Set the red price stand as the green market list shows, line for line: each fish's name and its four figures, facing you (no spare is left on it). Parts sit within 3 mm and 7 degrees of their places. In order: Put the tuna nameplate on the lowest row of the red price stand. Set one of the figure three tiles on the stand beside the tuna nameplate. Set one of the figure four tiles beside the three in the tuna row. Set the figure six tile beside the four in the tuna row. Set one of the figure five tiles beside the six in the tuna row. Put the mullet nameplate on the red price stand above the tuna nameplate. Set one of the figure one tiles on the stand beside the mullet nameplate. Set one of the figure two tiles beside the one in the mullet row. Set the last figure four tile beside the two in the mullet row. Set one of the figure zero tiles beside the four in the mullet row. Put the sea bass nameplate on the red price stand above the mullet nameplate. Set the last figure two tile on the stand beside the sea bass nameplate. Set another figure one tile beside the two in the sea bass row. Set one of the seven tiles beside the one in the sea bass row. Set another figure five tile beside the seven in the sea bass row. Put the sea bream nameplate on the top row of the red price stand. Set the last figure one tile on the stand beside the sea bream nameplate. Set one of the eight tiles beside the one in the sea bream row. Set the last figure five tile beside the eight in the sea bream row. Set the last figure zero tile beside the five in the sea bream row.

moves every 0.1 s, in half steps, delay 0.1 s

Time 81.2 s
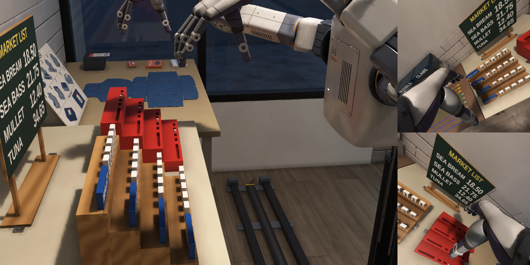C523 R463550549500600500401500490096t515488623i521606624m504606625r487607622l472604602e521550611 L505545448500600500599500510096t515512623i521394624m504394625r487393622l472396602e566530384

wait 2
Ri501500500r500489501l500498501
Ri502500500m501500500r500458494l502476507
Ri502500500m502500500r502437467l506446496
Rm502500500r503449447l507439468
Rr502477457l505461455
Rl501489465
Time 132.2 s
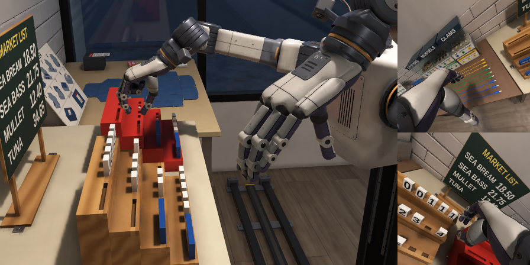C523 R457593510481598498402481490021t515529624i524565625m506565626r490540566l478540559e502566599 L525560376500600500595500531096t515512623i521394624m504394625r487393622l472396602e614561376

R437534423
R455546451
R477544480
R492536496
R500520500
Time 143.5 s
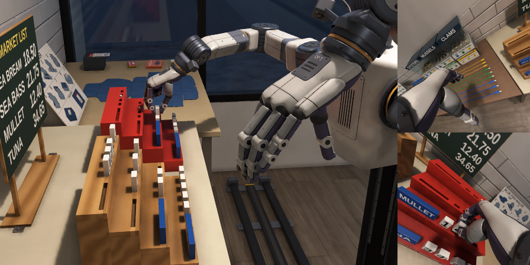C523 R465620586487599498402487488007t515535624i524557626m506557625r490542556l478542551e556577648 L525560376500600500595500531096t515512623i521394624m504394625r487393622l472396602e614561376

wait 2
R500500500
R500502500
R500506500
R500510500
R500512500
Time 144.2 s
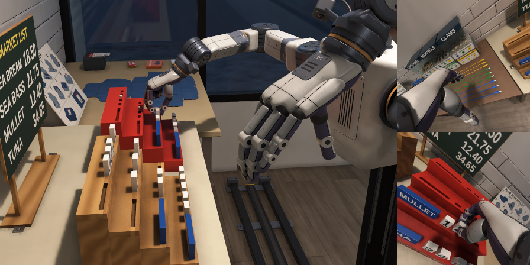C523 R465622586487599498402487488007t515535624i524557626m506557625r490542556l478542551e556577648 L525560376500600500595500531096t515512623i521394624m504394625r487393622l472396602e614561376

R500512500
R500512500
R500512500
hold
hold
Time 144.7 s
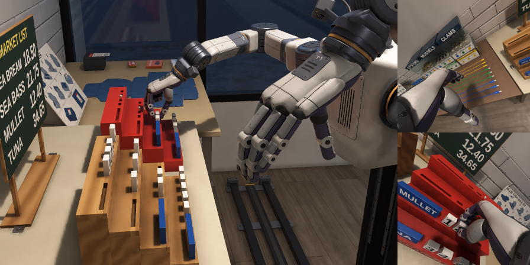C523 R465624586487599498402487488007t515535624i524557626m506557625r490542556l478542551e556577648 L525560376500600500595500531096t515512623i521394624m504394625r487393622l472396602e614561376

hold
Rt501509497i499496498m500496498r500501500
Rt500501500i500499500m500499500r500501500
Rt500498500i500502500m500502500r500499500
R500498500t500497500i500504500m500504500r500499500
R500482500t500494500i500508500m500508500r500499501l500499501
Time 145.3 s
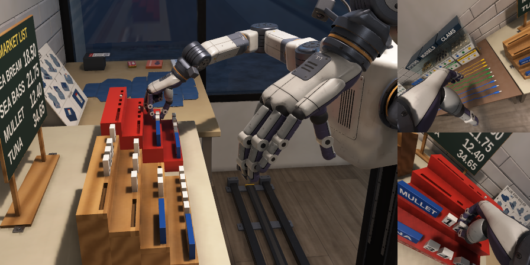C523 R465624586487599498402487488010t515533625i524558626m507558626r490542556l478542551e556577648 L525560376500600500595500531096t515512623i521394624m504394625r487393622l472396602e614561376

R499458496t500494500i500507500r500498503
R498430477500502500500t500497500i500504500m500504500r500499506l501498505
R495416451r500499504l501499503
R493434415500500503500r500500503l501499506
R490462384501500504500r500501504e401496455 Le500500500
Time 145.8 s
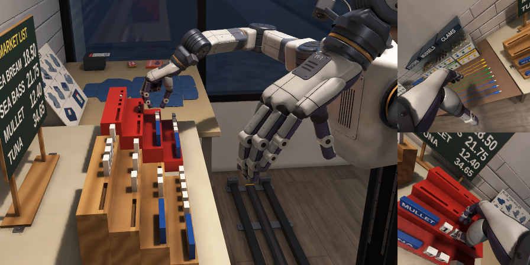C523 R465612582487599498402487489023t515528624i524566626m507565625r490540561l479540555e551577646 L526560376500600500595500531096t515512623i521394624m504394625r487393622l472396602e614561376

R489484366501502504500l500499504
R488490364499502506500r500500502l500500502
R490496364499502506500r500500502l500500501
R490496364499502506500
R490496364501500504500r500500501e401494392
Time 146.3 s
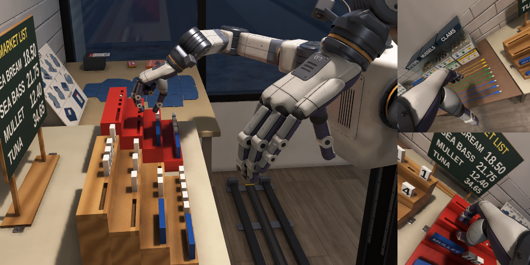C523 R462606549482598498402482490023t515528624i524566626m507565625r490540565l478539559e524576630 L525560376500600500595500531096t515512623i521394624m504394625r487393622l472396602e614561376

R489498366501500504500e412490386
R490500370e425492384
R491506379e440498390
R493522408498500501500e461504415
R495536441e478510444
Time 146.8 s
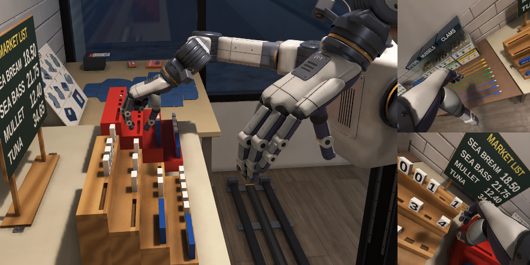C523 R459606516480598499403480491023t515528624i524566626m507565625r490541566l478539560e503575602 L525560376500600500595500531096t515512623i521394624m504394625r487393622l472396602e614561376

R498538474e489520476
R500532493e497516492
R500518500
hold
R500500500
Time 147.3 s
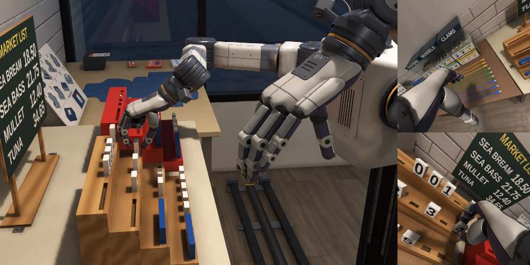C523 R458614508479598498403479491023t515528624i524566626m507565625r490541566l478539560e500578595 L525560376500600500595500531096t515512623i521394624m504394625r487393622l472396602e614561376

hold
hold
Rt500505500i500494500m500495500
hold
R500500500502500499500t500505500i500494500m500495500
R500500500500500497500t500505500i500494500m500495500
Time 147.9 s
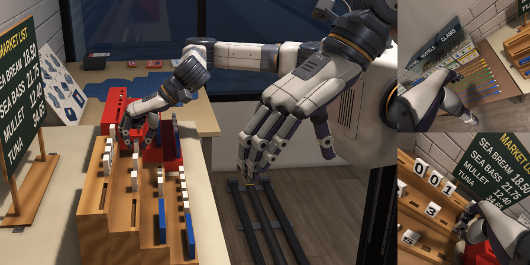C523 R458614508479598498403479491015t515531625i524562626m507562625r490541566l478539560e500578595 L525560376500600500595500531096t515512623i521394624m504394625r487393622l472396602e614561376

Rt500505500i500494500m500495500
R500496500t500500499m500494500
R500480500t500505499i499497499m499498499
R499464508t501512497i499496498m499497498r500500498l501500498
R502456546t502518494i498495497m499496497r500500497
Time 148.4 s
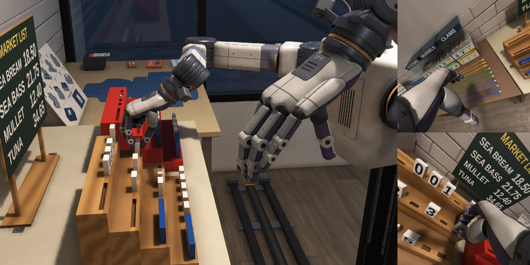C523 R458613508481598498402481491009t515532625i524556626m507556626r490541566l478539560e500577595 L525560376500600500595500531096t515512623i521394624m504394625r487393622l472396602e614561376

R506458588i499493497l501500497
R506464618500500497500t502516495i498491497m500492497r500500497
R508476630t501515495r500500497l500500497
R506484631499500496500r500500497
R506490631499498496500
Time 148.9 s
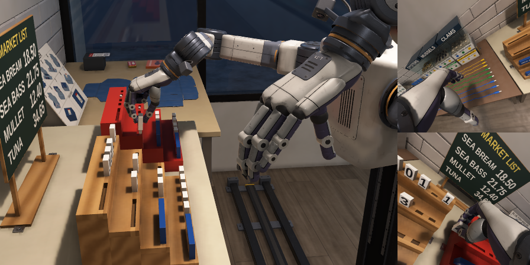C523 R460603529482598498402481491007t515535624i524557626m506557626r490540562l479539556e509574614 L525560376500600500595500531096t515512623i521394624m504394625r487393622l472396602e614561376

R507494632501498494500r500501497l500501498
R508500634
R507504632500500497500
R506510631500500497500r500501498l500501498
R506514631501500494500
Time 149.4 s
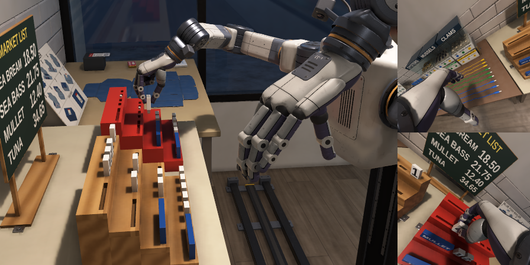C523 R462602563485599498402485490007t515535624i524557626m507557626r490541558l479540553e534576638 L525560376500600500595500531096t515512623i521394624m504394625r487393622l472396602e614561376

R508520630
R506532621r499501499l500501499
R507546605
R504560572
R502564536
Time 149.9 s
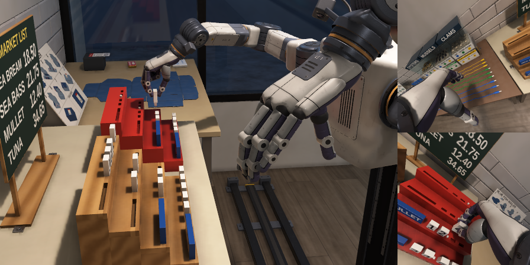C523 R463609595487599498401487489007t515535624i524557626m507557626r490542556l478542551e559576649 L525560376500600500595500531096t515512623i521394624m504394625r487393622l472396602e614561376

R498552511
R498536501e503506500 Le500498500
R500518500
hold
hold
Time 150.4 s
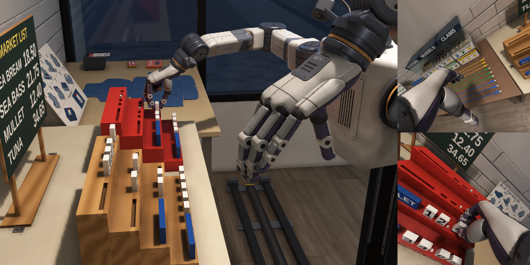C523 R464621599487599498401487490007t515535624i524557626m507557626r490543556l478542551e563576650 L525560376500600500595500531096t515512623i521394624m504394625r487393622l472396602e614561376

hold
hold
R500502500
R500504500502502499500
R500508500502504499500
R499512498
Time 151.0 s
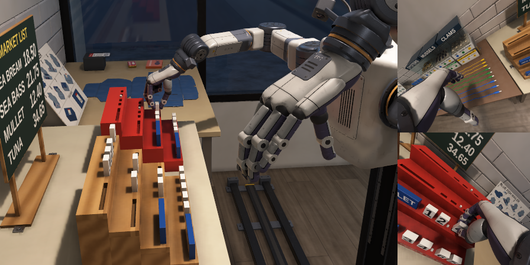C523 R464621599488599499401488490007t515535624i524557626m507557626r490543556l478542551e563576650 L525560376500600500595500531096t515512623i521394624m504394625r487393622l472396602e614561376

R499514498
R500512500
R500512500
R500510500
hold
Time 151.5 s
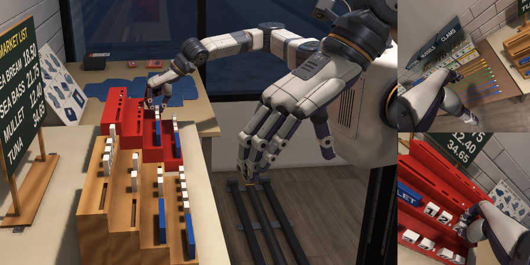C523 R464624599488599499401488491007t515535624i524557626m507557626r490543556l478542551e562576650 L525560376500600500595500531096t515512623i521394624m504394625r487393622l472396602e614561376

hold
Rt501513496i499493498m499494497
Rt500505499i500497499m500498499
Rt500499500i500501500m500501500
R500498500500500497500t500497500i500503500m500503500
R501482494t500495500i500505500m500505500
R502462483t500493500i500509500m500508500r500498503l500500502
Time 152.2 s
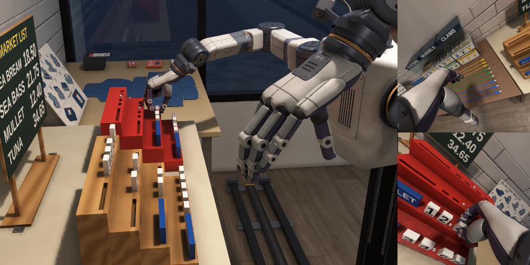C523 R464624599488599499401488491011t515533625i524558626m506559626r490543556l478542551e562576649 L525560376500600500595500531096t515512623i521394624m504394625r487393622l472396602e614561376

R513446448t500496500i500506500m500506500r500498506l501498505
R518438411m500503500r500498506l501497505
R513440385500500503500t501501500r500500503l501498505
R500446377r500500502l500500503
R488452371500498503500r500500502l500500502
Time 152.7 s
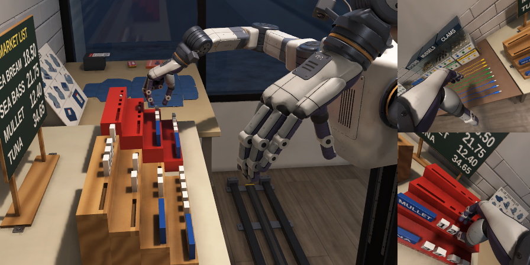C523 R466612584488599499401488491023t515528625i524566626m506566626r490540562l479539556e553576647 L526560376500600500595500531096t515512623i521394624m504394625r487393622l472396602e614561376

R481456372500498503500l500500502e381490435
R478460371500500503500r500500502e382482424 Le503498500
R477462370499500506500r500500502
R476468368
R476472365498500504500
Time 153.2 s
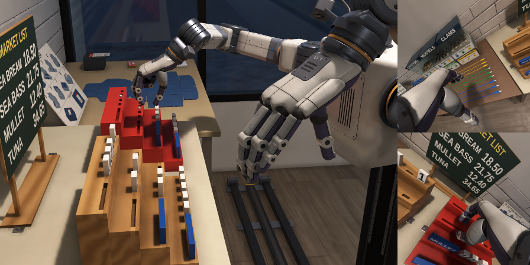C523 R462601551485599499402485491022t515528625i524566626m506566626r490540565l478539559e524574630 L525560376500600500595500531096t515512623i521394624m504394625r487393622l472396602e615561376

R477478367499500506500
R476480365
R476484365501500504500
R475490364
R476496365498500504500
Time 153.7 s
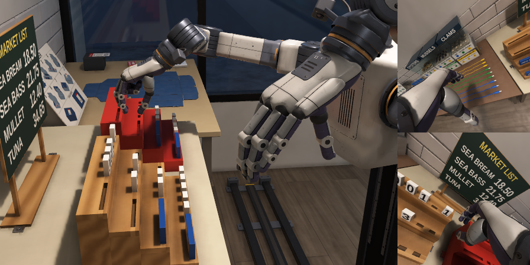C523 R455595516482598499402482491022t515528625i524566626m506566626r490540566l478539559e502570600 L525560376500600500595500531096t515512623i521394624m504394625r487393622l472396602e615560376

R476498365
R478502368
R479510376500498503500
R482528403
R487540437
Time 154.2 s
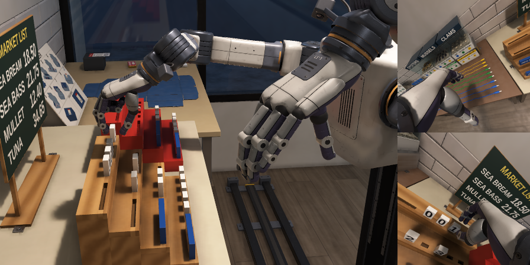C523 R449595482480598498402480491022t515528625i524566626m506566626r490540566l478539559e495567567 L525560376500600500595500531096t515512623i521394624m504394625r487393622l472396602e615560376

R493542470
R497536492
R498520501
hold
hold
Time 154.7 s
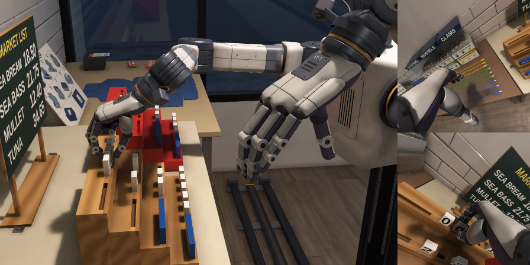C523 R448603474479598498403479491022t515528625i524566626m506566626r490540566l478539559e495571559 L525560376500600500595500531096t515512623i521394624m504394625r487393622l472396602e615561376

Rt500506500i500493500m500494500
hold
R500500500500500497500t500506499i500493499m500494499
Rt500506499i500493499m500494499
R500500500t500501500m500494500
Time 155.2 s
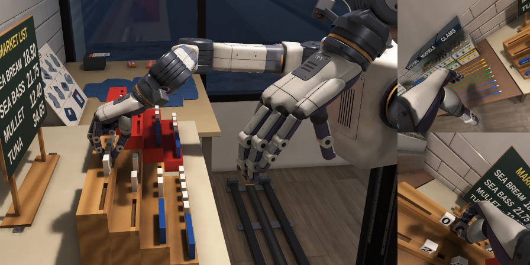C523 R448603474480598498403480490011t515534625i524559626m506560626r490540566l478539559e495571559 L525560376500600500595500531096t515512623i521394624m504394625r487393622l472396602e615561376

R500496500t500502499i499498499m500499499
R500478500t501509497i499497498m499499498r500500499l501500499
R500452500t501515495i498496498m499497498r500500497l501500497
R500414507t501515495i499494498m499495498
R503390520r500500497
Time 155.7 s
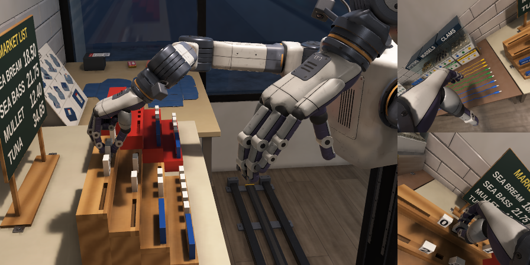C523 R448599474481598498402480491008t515535624i524557625m506558625r490540565l479539558e496568559 L525560376500600500595500531096t515512623i521394624m504394625r487393622l472396602e615561376

R508398557500500497500i499492498r500500497l501500498
R509426596l501500498
R511472624m500494497r500500497l500500498
R512504636500500497500i498493497r500501497l500500498
R514524638
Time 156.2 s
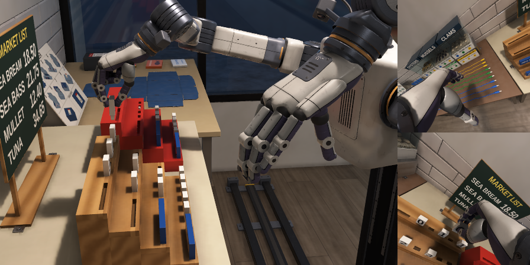C523 R450578491481598498402481490007t515535624i524557626m506558625r490540560l479540555e497559574 L525560376500600500595500531096t515512623i521394624m504394625r487393622l472396602e615561376

R516526634499498496500r500501498l500501498
R516526634
R514526635502500496500
R514526635502500496500r500501499l500501499
R514526635501500494500
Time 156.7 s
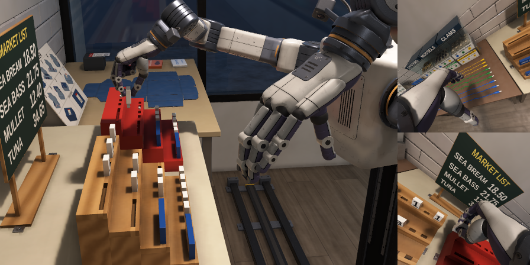C523 R453585526484599498402483490007t515535624i523557625m506558625r490541557l478541552e506566607 L525560376500600500595500531096t515512623i521394624m504394625r487393622l472396602e615561376

R515526636
R515526636502500496500r500501499l500501499
R515526636502498496500
R515526636
R515526636499500496500
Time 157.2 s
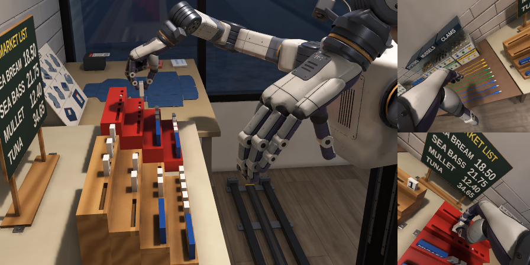C523 R457592561487599499401487489007t515535624i523557625m506558625r490542556l478542551e528573633 L525560376500600500595500531096t515512623i521394624m504394625r487393622l472396602e615561376

R514526635
R514528635500500497500
R513534630
R514554618
R511572597e573504520
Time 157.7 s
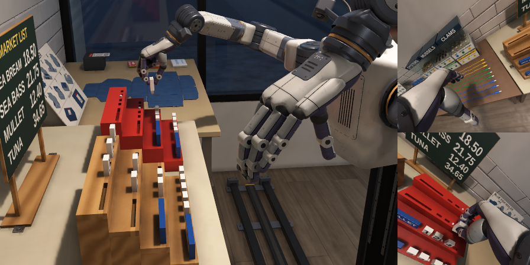C523 R461599595489599498401489489007t515535624i523557625m506558625r490542556l478542551e555576647 L525560376500600500595500531096t515512623i521394624m504394625r487393622l472396602e615561376

R506582558e550504513
R501580522e521502504
R500564500e507500502
R500544497
R500520497
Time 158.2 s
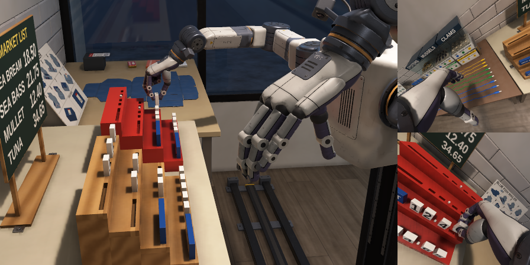C523 R463618609490599499401489489007t515535624i523557625m506558625r490542556l478542551e566576650 L525560376500600500595500531096t515512623i521394624m504394625r487393622l472396602e615561376

R500508500
hold
hold
hold
R501500502498500501500
R503502500496502505500
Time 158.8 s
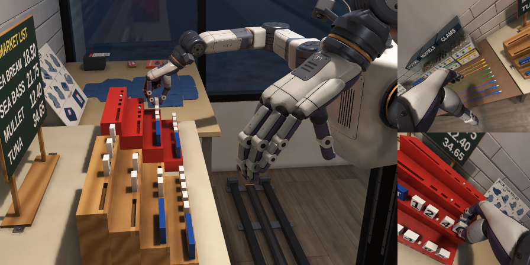C523 R463620609489599499401489489007t515535624i523557625m506558625r490542556l478542551e566576650 L525560376500600500595500531096t515512623i521394624m504394625r487393622l472396602e615561376

R503506500495502506500
R503510500
R500512500
R500512500
R500512500
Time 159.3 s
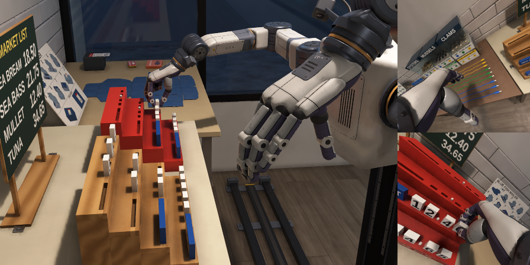C523 R463622609486599496402486490007t515535624i523557625m506558625r490542556l478542551e568576651 L525560376500600500595500531096t515512623i521394624m504394625r487393622l472396602e615561376

R500512500
R500508500
hold
hold
Rt501511497i499494498m500496499
Rt500505498i500497499m500498499
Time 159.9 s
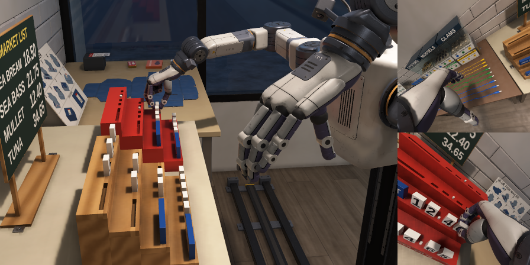C523 R463624609486599496402486490007t515535624i523557625m506558624r490542556l478542551e568576651 L525560376500600500595500531096t515512623i521394624m504394625r487393622l472396602e615561376

R500500500500500497500t500499500i500501500m500501500
R500496500t500497500i500503500m500503500
R500478500t500496500i500505500m500505500
R501454494t500495500i500507500m500506500r500500503l501498502
R506430471i500505500r500499504l500499502
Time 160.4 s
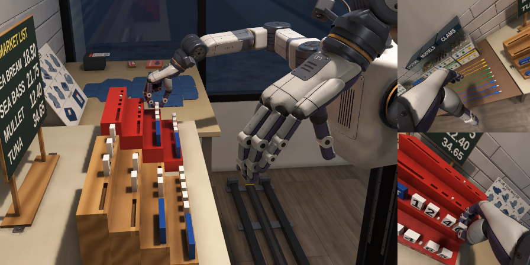C523 R463622609487599496401487490015t515531624i524561625m506562625r490542556l478542551e567576650 L525560376500600500595500531096t515512623i521394624m504394625r487393622l472396602e615561376

R513424440t500498500r500497504l500499504
R522450403501500502500r500499505l500499503
R528482378l501498504
R530506364r500500504l501498503
R529514363l501499503
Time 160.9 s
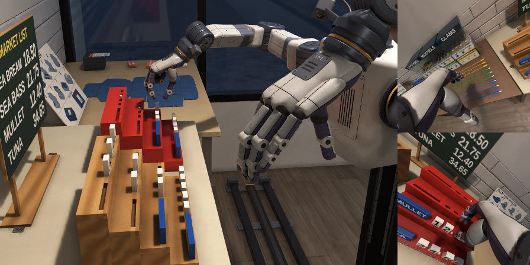C523 R468610588486599497401486490022t515528624i524565625m506565625r490541563l478539556e561576649 L525560376500600500595500531096t515512623i521394624m504394625r487393622l472396602e615561376

R531516362500500503500r500500502
R530514364r500500502
R532516366l500500501e382504436
R532516366501500502500e375500421
R530514364
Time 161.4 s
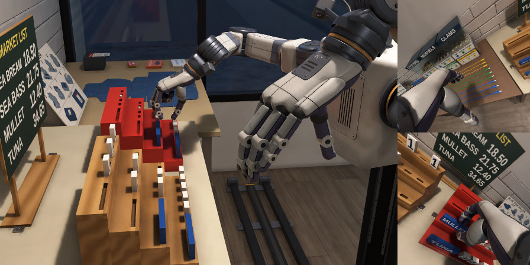C523 R476614553485599497402485490022t515528624i524565625m506565625r490540566l479539559e535578639 L525560376500600500595500531096t515512623i521394624m504394625r487393622l472396602e615560376

R532516363500500503500
R530516364
R530516364500500503500
R530516364
R534516362501500502500e434490339 Le500500500
